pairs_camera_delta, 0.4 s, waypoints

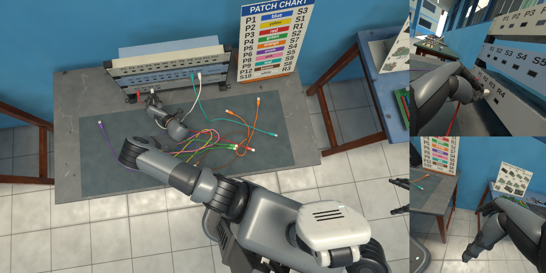R 732 232 941, -30 16 94, 20 -95 22, 96, tips 17 -13 122, 29 106 123, 6 107 125, -18 107 121. L -245 -190 1160, -18 -81 56, 96 -2 28, 0, tips 15 -39 124, 24 -48 124, 6 -52 124, -13 -40 64. Base. Camera 1196, 0 -21 -98

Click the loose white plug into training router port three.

R: position x=-1 y=-4 z=+1 rotation rx=-0.2 ry=+0.0 rz=+0.0 thumb thumb_x=+0 thumb_y=+0 thumb_z=+0 index index_x=+0 index_y=+0 index_z=+0 middle middle_x=+0 middle_y=+0 middle_z=+0 ring ring_x=+0 ring_y=+0 ring_z=+0 | L: position x=-3 y=-7 z=+4 rotation rx=+0.0 ry=+0.2 rz=+0.3 thumb thumb_x=+3 thumb_y=-9 thumb_z=-2 index index_x=+0 index_y=+2 index_z=-1 middle middle_x=+0 middle_y=+3 middle_z=-1 ring ring_x=+0 ring_y=+0 ring_z=+0 | base forward=+0 left=+0 turn_left=+0.0
